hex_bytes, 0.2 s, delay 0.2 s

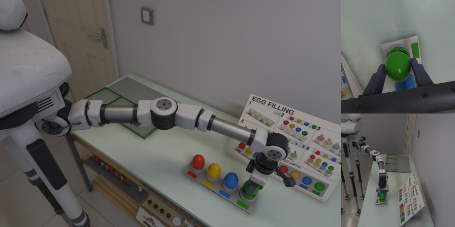R 335 679 396, 0 100 0, -57 0 -82, 51. Base. Camera 761, 3 65 76, 100 -5 0

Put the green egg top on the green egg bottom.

8037FF83880080080069A800800800
